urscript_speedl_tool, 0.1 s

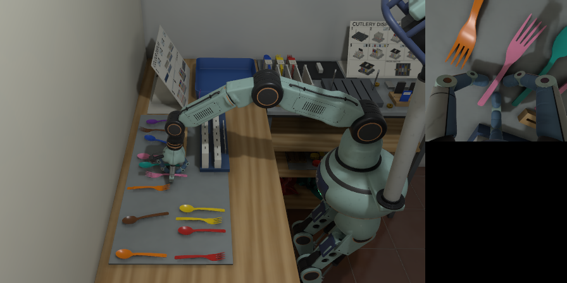R -140 1115 1099, -10 99 -5, -1 5 100, 28, tips 0 -22 132, 19 11 132, -19 11 131. Base. Camera 1973, 1 65 76, 100 -2 0

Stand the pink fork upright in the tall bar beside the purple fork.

speedl(in_tool([0.009, -0.001, -0.027, 0.00, -0.06, 0.00]), a=5)
rq_move(198)
set_thumb([0.000, 0.000, 0.000])
set_index([0.000, 0.000, 0.000])
set_middle([0.000, 0.000, 0.000])
set_base([0.000, 0.000, 0.00])
